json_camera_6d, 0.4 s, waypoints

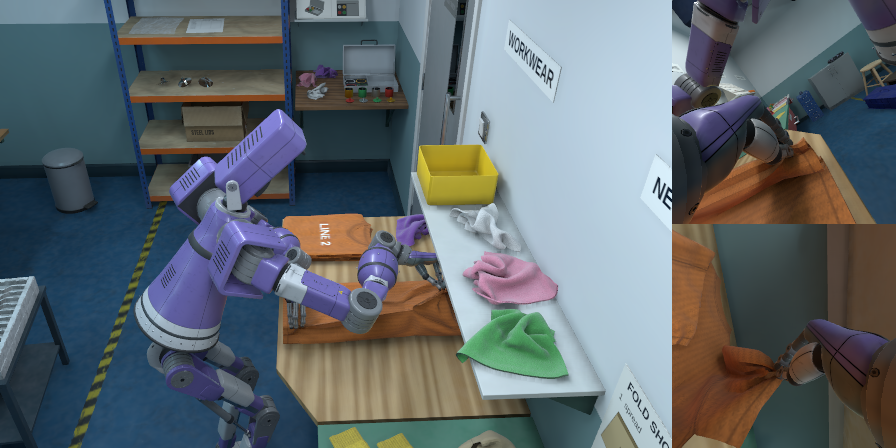R 321 189 1806, 49 86 -13, 85 -45 28, 0, tips 15 43 124, 23 53 126, 3 47 124, -13 47 122. L -133 313 1839, 1 100 0, -4 0 100, 0, tips 16 -38 124, 21 -51 125, 6 -50 125, -13 -47 121. Base. Camera 2141, 1 -83 -56
{"right": {"position": [0.321, 0.189, 1.806], "rotation": [-0.178, 0.249, 0.952, 0.850, -0.448, 0.276], "gripper": 0.000, "thumb": [0.015, 0.043, 0.124], "index": [0.023, 0.053, 0.126], "middle": [0.003, 0.047, 0.124], "ring": [-0.013, 0.047, 0.122]}, "left": {"position": [-0.133, 0.313, 1.839], "rotation": [-0.999, 0.015, -0.040, -0.040, -0.003, 0.999], "gripper": 0.000, "thumb": [0.016, -0.038, 0.124], "index": [0.021, -0.051, 0.125], "middle": [0.006, -0.050, 0.125], "ring": [-0.013, -0.047, 0.121]}, "base": [0.000, 0.000, 0.000]}

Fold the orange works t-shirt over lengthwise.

{"right": {"position": [0.318, 0.169, 1.868], "rotation": [-0.218, 0.372, 0.902, 0.800, -0.461, 0.384], "gripper": 0.000, "thumb": [0.021, 0.081, 0.101], "index": [0.017, 0.023, 0.111], "middle": [0.005, 0.038, 0.119], "ring": [-0.013, 0.048, 0.122]}, "left": {"position": [-0.134, 0.307, 1.859], "rotation": [-0.999, 0.014, -0.041, -0.039, 0.087, 0.995], "gripper": 0.000, "thumb": [0.021, -0.080, 0.101], "index": [0.019, -0.027, 0.112], "middle": [0.005, -0.038, 0.118], "ring": [-0.013, -0.047, 0.121]}, "base": [0.000, 0.000, 0.000]}
